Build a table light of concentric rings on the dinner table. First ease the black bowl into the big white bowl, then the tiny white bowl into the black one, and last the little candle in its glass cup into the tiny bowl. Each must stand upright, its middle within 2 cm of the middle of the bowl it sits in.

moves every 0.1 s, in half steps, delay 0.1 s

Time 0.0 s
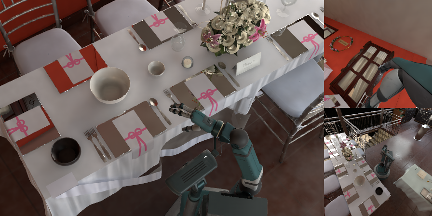C560 R535887462422554531454416530096t515488623i521606624m504606625e618967427

hold
R500498500
R500494500e500494500
R500486500e503486499
R500480500e503478499
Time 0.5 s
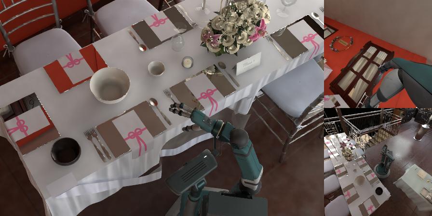C560 R535886462422554531454416530096t515488623i521606624m504606625e617966427

R500474500e503474499
R500468500e500468500
R500462500e500462500
R500456500e495458503
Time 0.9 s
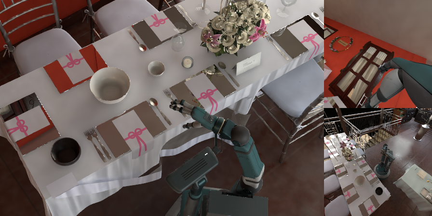C560 R535879462422554531454416530096t515488623i521606624m504606625e617959427

R500450500e487456506
R500448500e482456509
R500456500e495458503
R500458500e500458500
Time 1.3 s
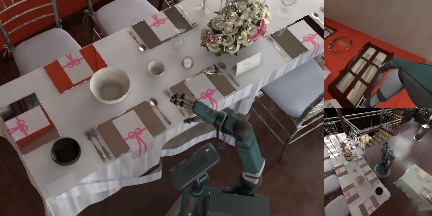C560 R535868462422554531454416530096t515488623i521606624m504606625e615949429

R500458500e503458499
R500456500e497456501
R502458501e503460499
R500460500e503460499
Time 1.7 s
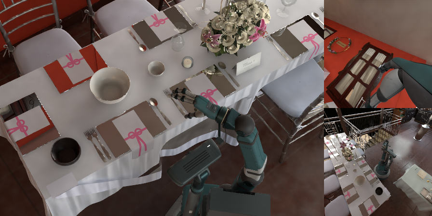C560 R535859462422554531454416530096t515488623i521606624m504606625e615940429

R500458500e500458500
R500458500e503458499
R500458500e503458499
R500456500e497458501
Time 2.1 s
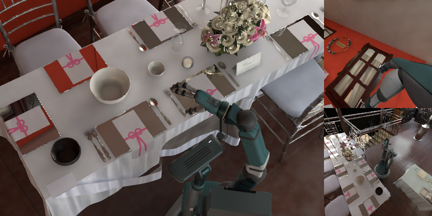C560 R535850462422554531454416530096t515488623i521606624m504606625e615931429

R500458500e497458501
R500460500e503460499
R502460501e505460497
R500458500e497458501
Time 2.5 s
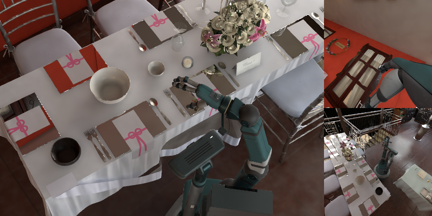C560 R535841462422554531454416530096t515488623i521606624m504606625e615922429

R500458500e497458501
R500460500e500458500
R500460500e503460499
R500460500e503460499
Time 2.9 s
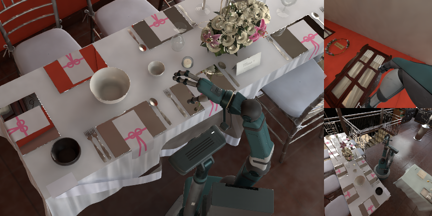C560 R535832462422554531454416530096t515488623i521606624m504606625e615913429

R500460500e505460497
R502458501e500458500
R500458500e500460500
R500458500e499460502
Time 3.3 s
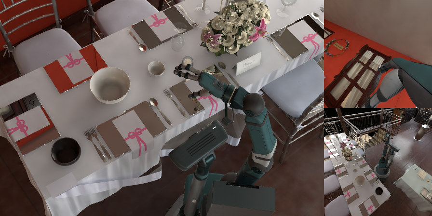C560 R535823462422554531454416530096t515488623i521606624m504606625e615904429

R500460500e503460499
R500460500e502460501
R500458500e500460500
R500458500e500458500
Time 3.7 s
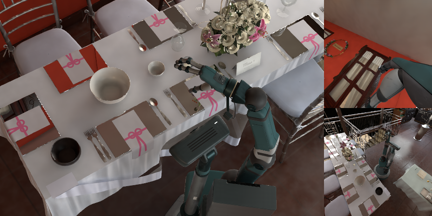C560 R535814462422554531454416530096t515488623i521606624m504606625e615895429

R500460500e503458499
R500458500e500458500
R500456500e500458500
R500458500e503458499
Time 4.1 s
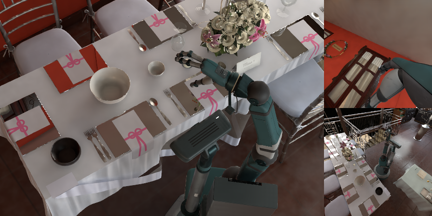C560 R535804462422554531454416530096t515488623i521606624m504606625e615885429

R502460501e503458499
R502460501e501460498
R500460500e500460500
R500460500e500460500
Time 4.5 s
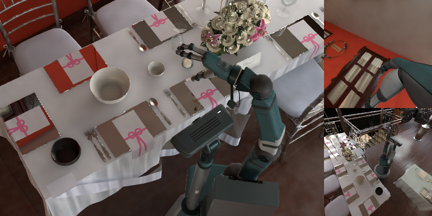C560 R535796462422554531454416530096t515488623i521606624m504606625e615877429

R500462500e505462497
R500468500e517462493
R500474500e518468491
R503482499e509480497
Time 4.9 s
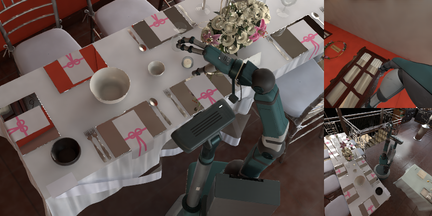C560 R535789462422554531454416530096t515488623i521606624m504606625e618869427

R500490500e500490500
Re497496501
hold
hold
R500498500t500499500i500502500
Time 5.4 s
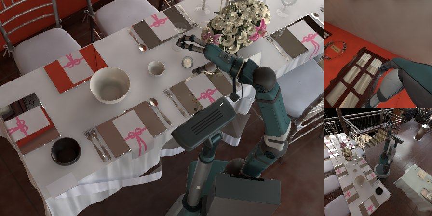C560 R535787462422554531454416530096t515488623i521606624m504606625e618867427

Rt500493497i500508496m500504498
Rt500485492i500515491m500513492
Rt501480487i500521485m500520487
Rt500483486i500518487m500519486
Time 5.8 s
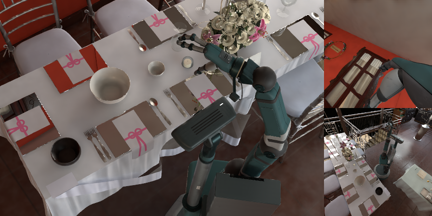C560 R535787462422554531454416530096t515474616i521619618m504618618e618867427

Rt503489490i500512489m500512490
Rt500496495i500505494
hold
hold
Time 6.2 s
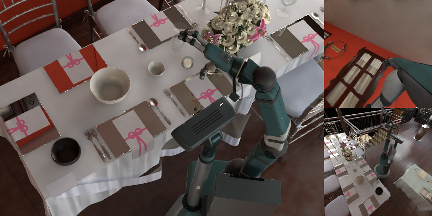C560 R535787462422554531454416530096t516464606i521629607m504630608e618867427

R490506511499502497500t499502501i500497502m500499500
R475516525497504495500t500507506i500493505m500496502
R456528544495508490500t500503503i500498502m500498501
R447536558494510487500t500509506i500494503m500496502
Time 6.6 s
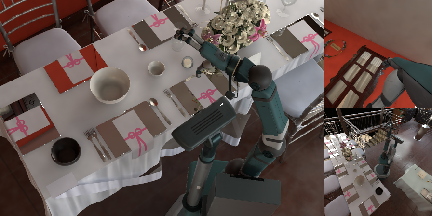C560 R530791467425558532452419534096t515468610i521625610m504628609e614867428

R439544568492510487500t500497498i500502499m500502500
R438552572490510484500m500501501
R436556572490510484500t500495497i500504498
R435558569492508485500
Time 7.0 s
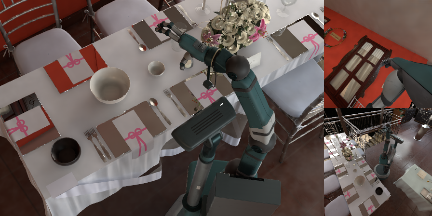C560 R517802482435568533446427543096t515466609i521627610m504629610e605866433

R433562562492504485500
R430566553492502485500
R425568543492498485500
R424570534492496485500
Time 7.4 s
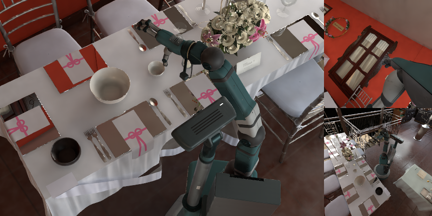C560 R502817493444577530439437548096t515466609i521627609m504628610e596866439

R422572525492496485500
R420574518492494487500
R419574509492492487500
R420576501492492485500
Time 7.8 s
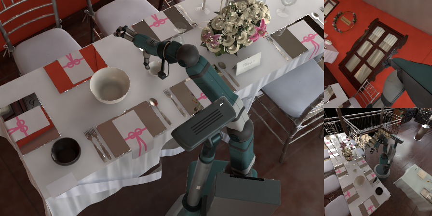C560 R485833498452585522430447548096t515466609i521627609m504628610e586868444

R422576495494490485500
R423578489496490488500
R423578483496490488500
R425580479496490488500
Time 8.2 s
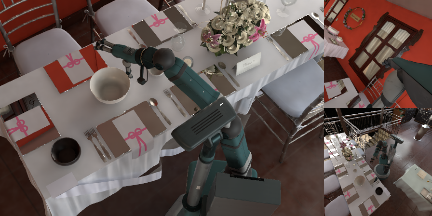C560 R468851496459590515422457545096t515466609i521627609m504628610e577871447

R427582478496490488500
R430582475496490488500
R433582474496490488500
R434586472496490486500
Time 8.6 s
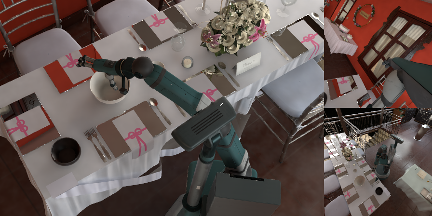C560 R453869491467594509415466540096t515466609i521627609m504628610e567875449

R439588474498490487500
R442590477497492489500
R444592479497494489500
R446596480497494489500
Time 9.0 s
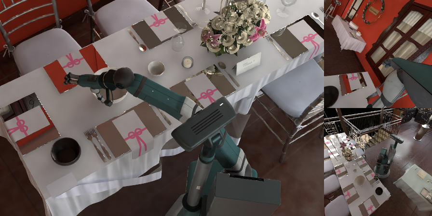C560 R440889486476597506409476535096t515466609i521627609m504628610e557880450

R449598481497494489500
R452596480499494491500
R455598477499492491500
R459600476499494489500
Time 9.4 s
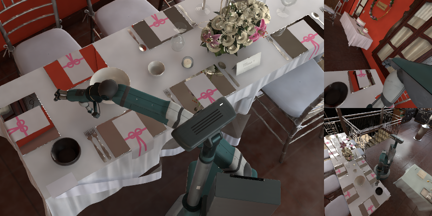C560 R430911482484599503406484530096t515466609i521627609m504628610e549886451

R461600477497494491500
R462600475499494491500
R466602476499494491500
R470602477499494491500
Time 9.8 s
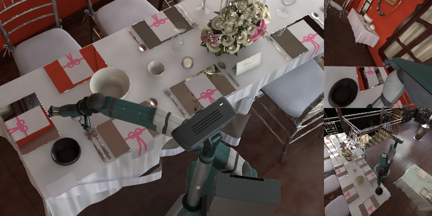C560 R422933477492600501404492526096t515466609i521627609m504628610e540894450

R471604478500494494500
R473606479500496494500
R478606482500496494500
R480604485499496496500
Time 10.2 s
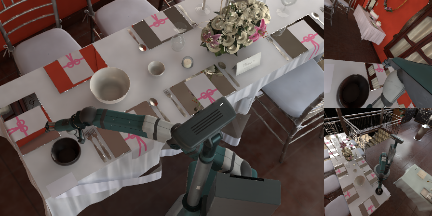C560 R416957472497600500402497522096t515466609i521627609m504628610e533903450

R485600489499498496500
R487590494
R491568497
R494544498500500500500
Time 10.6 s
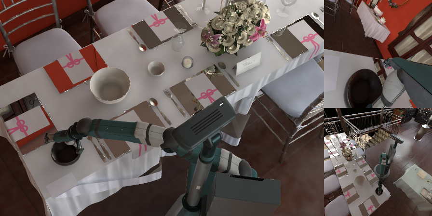C560 R413976471500600500402500521096t515466609i521627609m504628610e529911450

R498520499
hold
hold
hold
